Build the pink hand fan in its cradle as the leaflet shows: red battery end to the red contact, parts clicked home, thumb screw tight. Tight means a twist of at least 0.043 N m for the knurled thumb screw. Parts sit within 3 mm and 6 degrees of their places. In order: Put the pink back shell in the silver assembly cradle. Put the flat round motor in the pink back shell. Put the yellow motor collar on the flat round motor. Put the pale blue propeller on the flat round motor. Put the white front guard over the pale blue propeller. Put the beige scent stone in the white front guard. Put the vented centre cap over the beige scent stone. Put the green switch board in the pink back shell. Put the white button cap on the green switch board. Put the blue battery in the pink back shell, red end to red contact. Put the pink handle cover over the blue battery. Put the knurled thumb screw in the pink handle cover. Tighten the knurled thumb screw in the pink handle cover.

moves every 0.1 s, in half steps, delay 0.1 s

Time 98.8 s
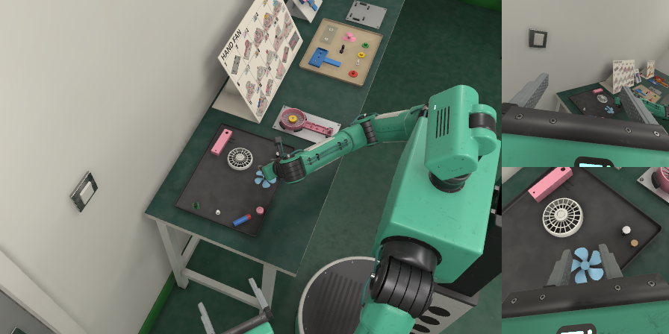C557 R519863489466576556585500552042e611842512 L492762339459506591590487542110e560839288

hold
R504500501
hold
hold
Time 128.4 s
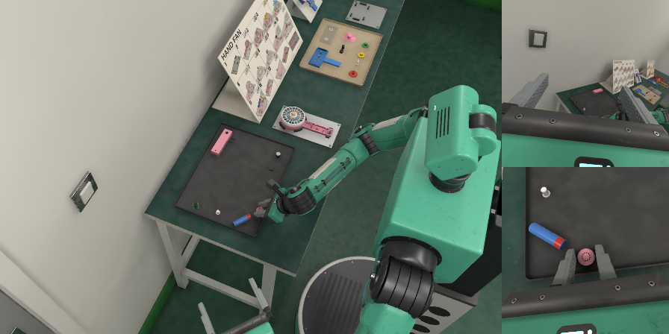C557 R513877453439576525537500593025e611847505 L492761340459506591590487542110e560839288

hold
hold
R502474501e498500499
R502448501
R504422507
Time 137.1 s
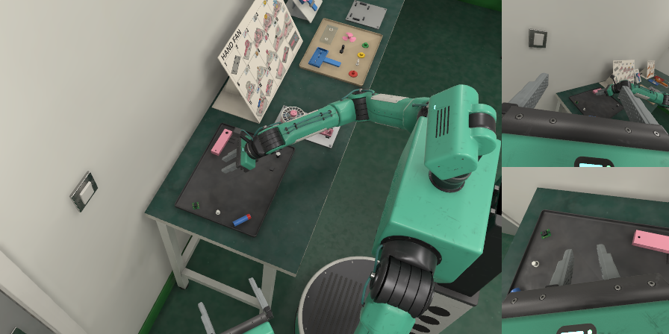C557 R481855482428569499500501600036e602827526 L492761340459507591590487542110e560839288

R427496418499478504500
R429502419501480502497
R440522431501482502500e441500447
R455542446501486502500e456498460
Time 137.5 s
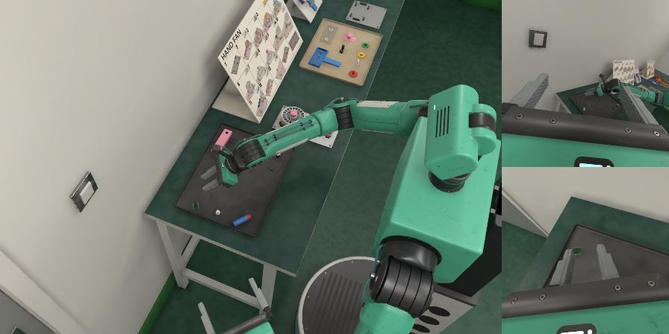C557 R465856464428568488484500599033e586826515 L492761340459506591590487542110e560839288

R477552469501492502500e472492480
R494546491e490496492
R502530501498498501500
hold
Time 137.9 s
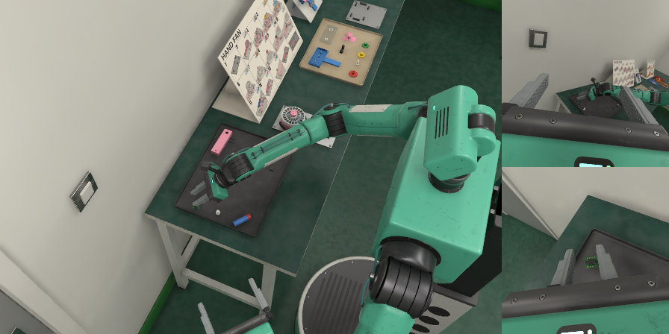C557 R458865456428567484477500597033e579825510 L492761340459506591590487542110e560839288

hold
hold
hold
hold
R503498505
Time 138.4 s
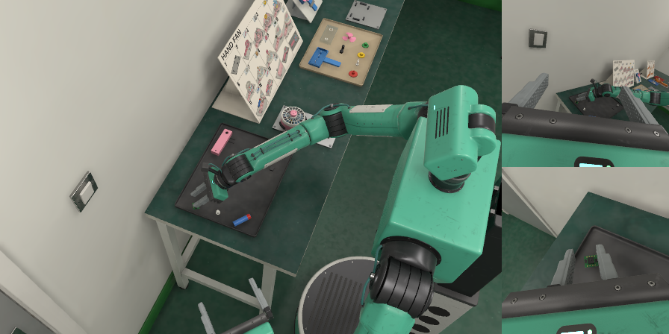C557 R458867456428567482477500597033e580825510 L492761340459506591590487542110e560839288

hold
hold
hold
R501516502501502502500
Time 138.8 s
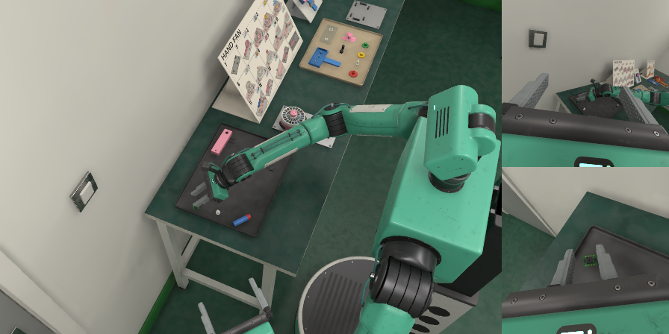C557 R458867456428567482477500597033e580825510 L492761340459506591590487542110e560839288

R499534502501504502500
R499540502
R501532502500502500500
R502520501
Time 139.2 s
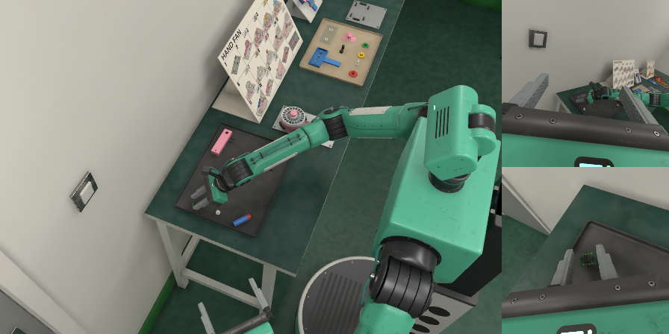C557 R457874457427567484478500598033e580827508 L492761340459506591590487542110e560839288

R502510501
R502502501
hold
R502496499500500500476
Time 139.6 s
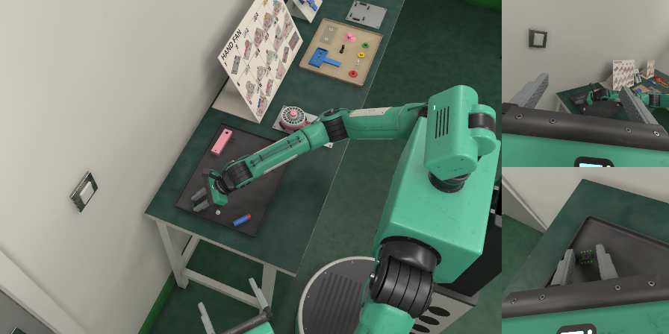C557 R457876457428567484479500598033e580828507 L492761340459506591590487542110e560839288

hold
hold
R502498501
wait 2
R502472501
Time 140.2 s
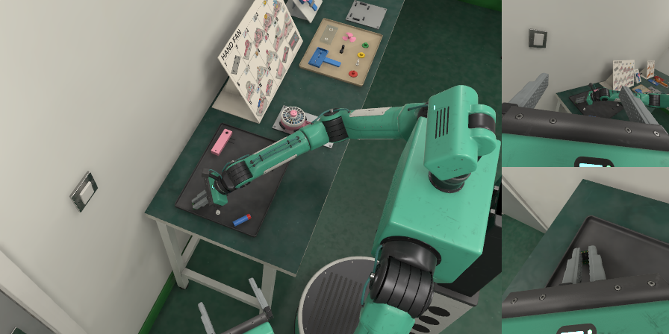C557 R457876457428567484479500598012e580828507 L492761340459506591590487542110e560839288

R505442503
R510416508e498478525
R521408517500504500500
R545422538500508500500
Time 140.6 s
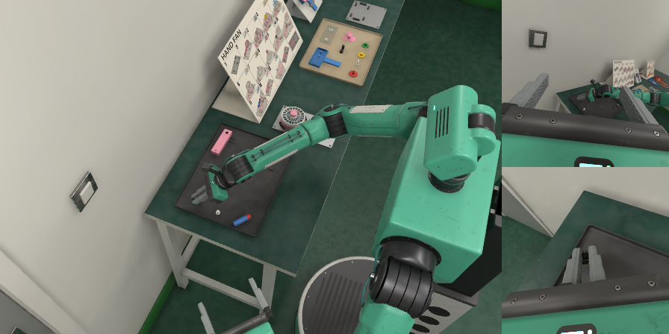C557 R458868457428567484479500598012e580825510 L492761340459506591590487542110e560839288

R569450556500512500500
R585478571500514500500
R588492574498514501500e582508553
R588500574498514501500e587506549
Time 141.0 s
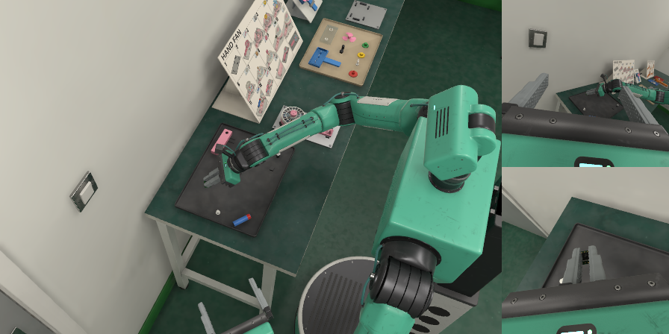C557 R468854466427567489485500599012e590823522 L492761340459506591590487542110e560839288

R588502574500516500500e589500547
R590502576500516500500e591494546
R590502576500514500500e592488544
R590500574500514500500
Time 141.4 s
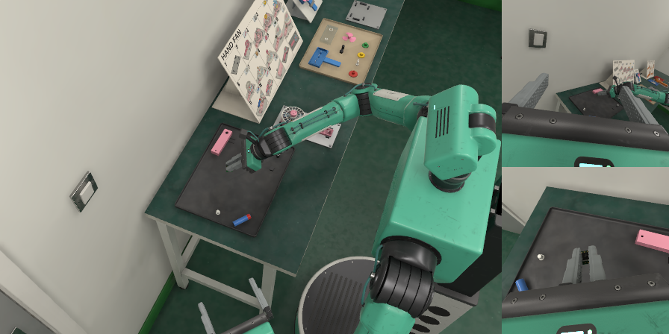C557 R489854484426567498498500600012e610823533 L492761340459506591590487542110e560840288

R588498574500516500500
R588500574500516500500
R590500576500516500500
R590500574500514500500
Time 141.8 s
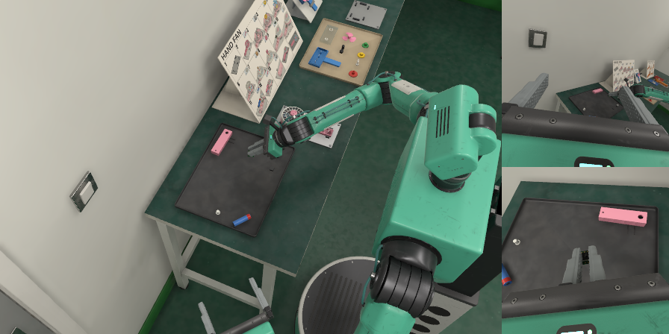C557 R508854500426567506509500600012e630818542 L492761340459506591590487542110e560840288

R587500572500514500500
R590500574500516500500
R590498574500516500500
R590500574500514500500
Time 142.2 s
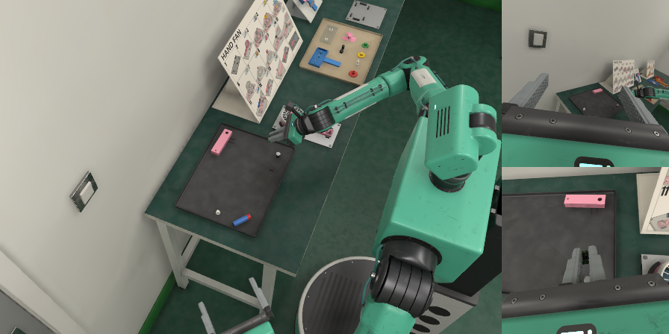C557 R526854516427567515520500598012e649806548 L492761340459506591590487542110e560840288

R587500572500514500500
R590500574502516499500
R589500572502516499500
R582510567500514500500
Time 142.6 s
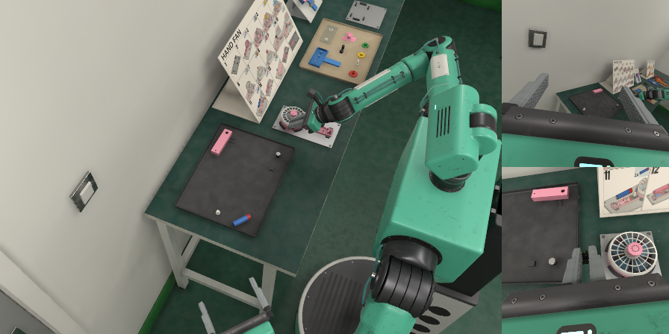C557 R545854532429566523530500595012e666787552 L492761340459506591590487542110e560839288

R572524560500512500500
R552544542500508500500
R533556522500506500500
R515554510
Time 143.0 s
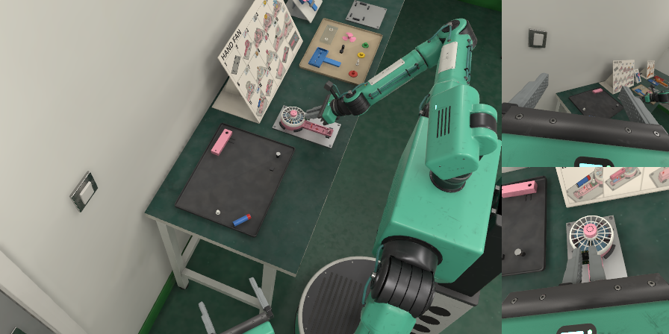C557 R560859544431566529538500592012e672773553 L492761340459506591590487542110e560839288

R507544502
R504526499
hold
hold
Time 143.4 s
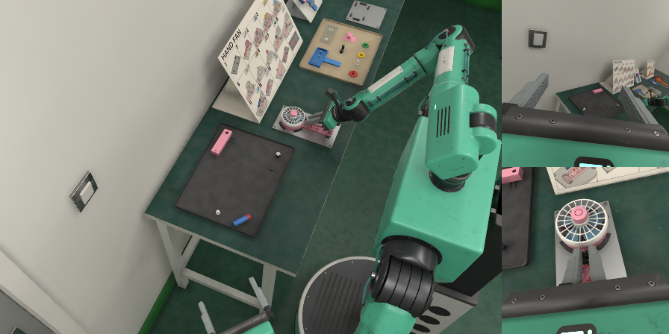C557 R561869546431566530540500592012e672779552 L492761340459507591590487542110e560839288

R501498498
hold
R496502501
R494504502
R496508501
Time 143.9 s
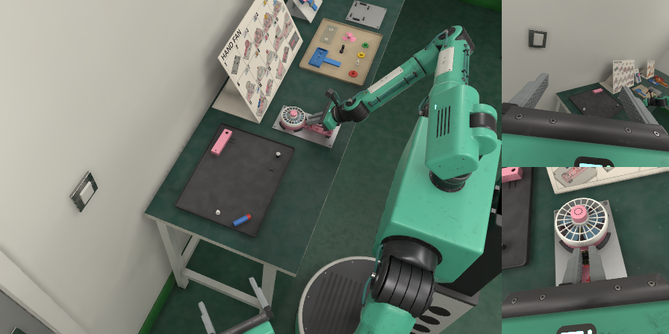C557 R561869546431566530540500592012e672779552 L492761340459507591590487542110e560839288

R500510500
R502512499
R502510499
R501508498
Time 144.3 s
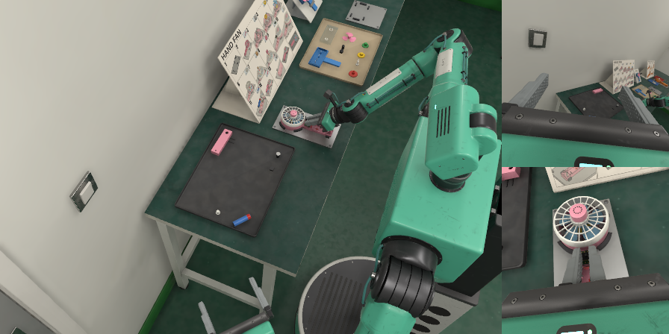C557 R560872546431566530540500592012e671782551 L492761340459507591590487542110e560839288

R501506498
hold
R502502499
hold
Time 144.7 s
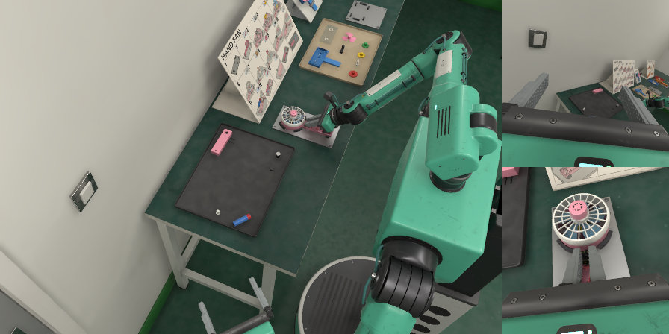C557 R560873546431566530540500592012e671783551 L492761340459506591590487542110e560839288

hold
R502502499500498500494
R502502499500498500494
R502502499500500500494
hold
R502504499
R500508500
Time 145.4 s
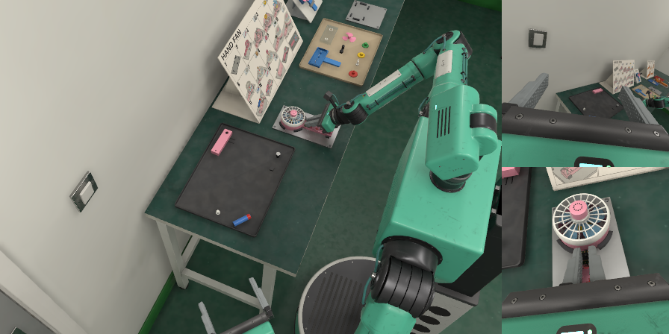C557 R560873546431566530539499592011e671783551 L492761340459506591590487542110e560839288

R500512500
R500514500
R500516500
hold
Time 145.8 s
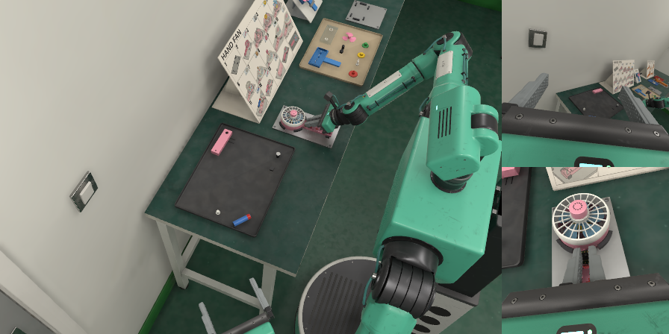C557 R560873546431565530539499592011e671784551 L492761340459506591590487542110e560839288

R500510500
R502504499
R502498499
R502494499
R502492499
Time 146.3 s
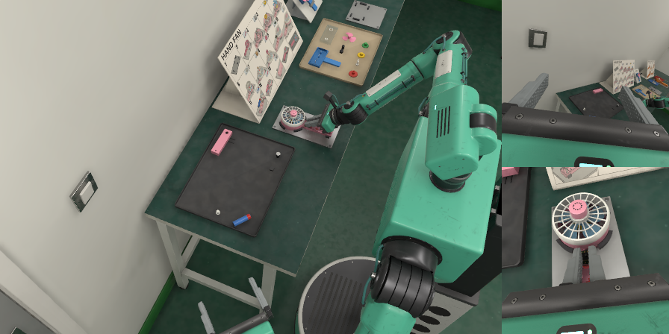C557 R560873546431566530539500592011e671783551 L492761340459507591590487542110e560840288

hold
hold
hold
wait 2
R499498498
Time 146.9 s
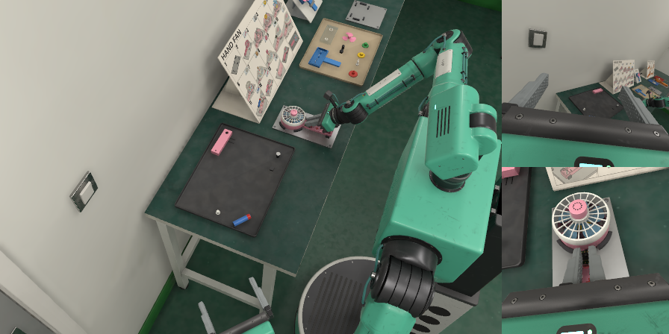C557 R560872546431566530539500592011e671782551 L492761340459507591590487542110e560839288

R499498496
hold
hold
R501500498
R501504498500500500511
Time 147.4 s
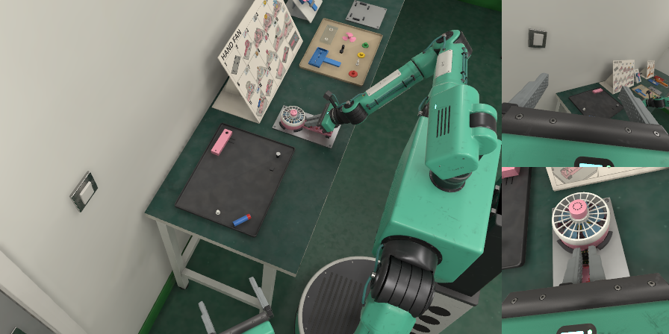C557 R560872546431566530539499592011e671783551 L492761340459507591590487542110e560839288

hold
hold
hold
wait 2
R502474499
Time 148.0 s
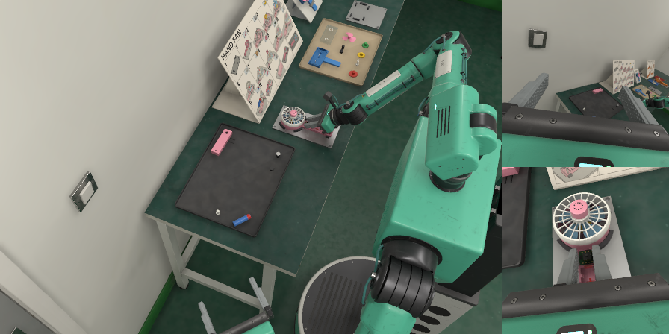C557 R560873546431566530539500592022e671783551 L492761340459507591590487542110e560839288

R499448498
R490424486
R475416469
R455438448
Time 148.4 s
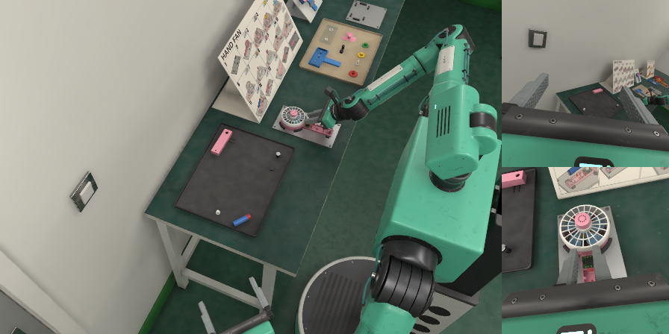C557 R559864545431566530539499592022e671777552 L492761340459507591590487542110e560839288

R440466431499500498503
R432486421
R429494419500498500500
R429498417e435618472
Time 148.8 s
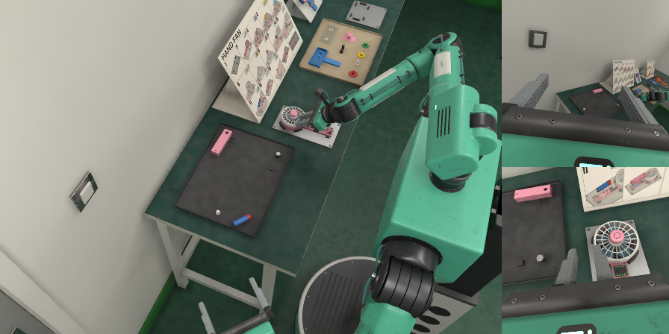C557 R548855531432567529539499592025e666789551 L492761340459507591590487542110e560839288

R431498417e427612466
R431498417498500501500e418602462
R429498419499500498503
R429498419
